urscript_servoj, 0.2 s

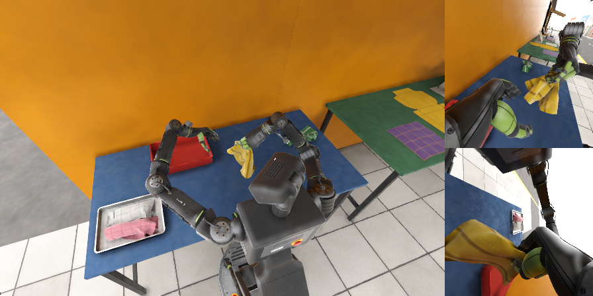R joints 71 29 -34 108 101 -87 -66, 431 -35 1087, 49 40 -78, -61 80 3, 0, tips 16 32 123, 21 47 125, 2 47 125, -12 47 122, -28 86 110. L joints 101 40 -88 68 145 -78 -8, 502 119 1090, -56 -44 -71, -62 79 0, 73, tips 15 -3 124, 21 -91 125, 4 -91 125, -12 -91 121, -28 -93 108. Torso joints 349. Base. Camera -243 296 1909, 64 -20 -74, -31 -95 -2
servoj([1.2334, 0.5122, -0.5967, 1.8827, 1.7629, -1.5167, -1.1494]) # right
rq_move(254) # right
set_thumb([0.016, 0.032, 0.123]) # right
set_index([0.021, 0.047, 0.125]) # right
set_middle([0.002, 0.047, 0.125]) # right
set_ring([-0.012, 0.047, 0.122]) # right
set_little([-0.028, 0.086, 0.110]) # right
servoj([1.7647, 0.7063, -1.5295, 1.1889, 2.5328, -1.3671, -0.1378]) # left
rq_move(61) # left
set_thumb([0.015, -0.003, 0.124]) # left
set_index([0.021, -0.091, 0.125]) # left
set_middle([0.004, -0.091, 0.125]) # left
set_ring([-0.012, -0.091, 0.121]) # left
set_little([-0.028, -0.093, 0.108]) # left
set_torso([0.349])
set_base([0.000, 0.000, 0.0000])

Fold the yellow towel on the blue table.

servoj([1.2415, 0.5043, -0.5821, 1.8803, 1.7848, -1.5235, -1.1943]) # right
rq_move(255) # right
set_thumb([0.019, 0.062, 0.110]) # right
set_index([0.018, 0.029, 0.115]) # right
set_middle([0.005, 0.038, 0.120]) # right
servoj([1.7195, 0.6770, -1.4604, 1.1148, 2.5192, -1.3993, -0.0924]) # left
set_base([0.000, 0.000, 0.0005])
